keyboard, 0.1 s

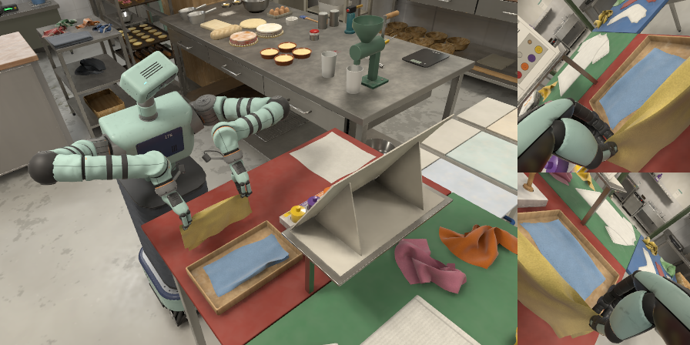R -290 851 837, -3 100 4, 59 5 -81, 1, tips 13 33 103, 18 45 104, 3 48 104. L -117 852 963, -3 100 4, -58 -5 81, 0, tips 13 -35 103, 18 -47 104, 3 -48 104. Base. Camera 1828, -4 62 78, 100 7 0

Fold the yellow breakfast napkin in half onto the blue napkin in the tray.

R> d5 f4 s7 x1 L> d5 f4 s7 i1
